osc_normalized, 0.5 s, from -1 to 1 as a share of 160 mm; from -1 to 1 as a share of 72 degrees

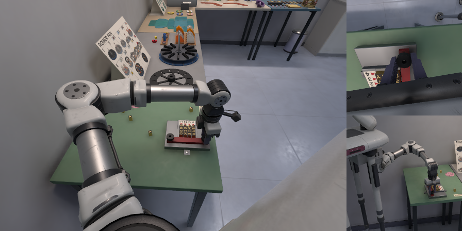R 501 -345 53, 0 1 -100, -91 41 0, 29. Base. Camera 240 -41 574, 60 -35 -72, -51 -86 0

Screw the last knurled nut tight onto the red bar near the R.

[0.002, -0.002, 0.000, -0.004, 0.004, -0.811, 0.58, 0.000, 0.000, 0.000]
